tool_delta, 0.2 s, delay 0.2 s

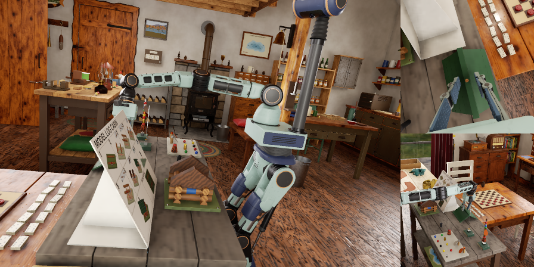R -290 372 1139, 2 93 -36, -100 -1 -8, 42. Base. Camera 457, 3 23 97, 99 -14 0

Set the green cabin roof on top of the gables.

R499500503499500500460 B500500500
